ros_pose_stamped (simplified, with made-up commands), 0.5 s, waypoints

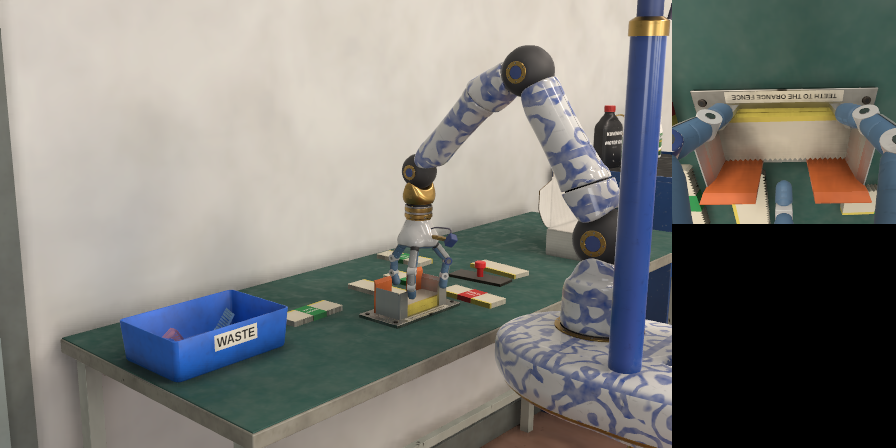R 477 17 885, 1 0 -100, 52 86 0, 103, tips 0 -59 146, 51 30 147, -51 29 146. Base. Camera -591 1356 1387, 68 -70 -21, -71 -70 -1
pose: {position: {x: 0.4767, y: 0.0167, z: 0.8850}, orientation: {x: 0.268, y: 0.963, z: 0.001, w: 0.003}}
gripper: {position: 0.1025}
thumb: {thumb_x: 0.0000, thumb_y: -0.0594, thumb_z: 0.1463}
index: {index_x: 0.0514, index_y: 0.0298, index_z: 0.1466}
middle: {middle_x: -0.0511, middle_y: 0.0294, middle_z: 0.1465}
base: {forward: 0.0000, left: 0.0000, turn_left: 0.000}

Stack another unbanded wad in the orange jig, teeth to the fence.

pose: {position: {x: 0.5047, y: -0.0514, z: 0.9446}, orientation: {x: 0.405, y: 0.914, z: 0.009, w: -0.002}}
gripper: {position: 0.0956}
thumb: {thumb_x: 0.0000, thumb_y: -0.0564, thumb_z: 0.1463}
index: {index_x: 0.0481, index_y: 0.0280, index_z: 0.1466}
middle: {middle_x: -0.0476, middle_y: 0.0276, middle_z: 0.1465}
base: {forward: 0.0001, left: -0.0001, turn_left: 0.000}
